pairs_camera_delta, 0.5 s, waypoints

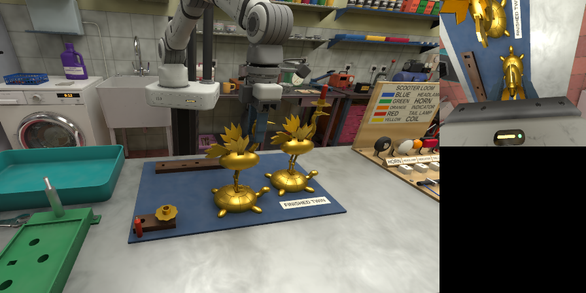R 85 -31 494, -4 89 45, 19 45 -87, 39. Camera 408, 5 -89 -45

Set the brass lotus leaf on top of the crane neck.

position x=-2 y=-41 z=-22 rotation rx=+0.5 ry=+0.0 rz=+0.0 grip=-1
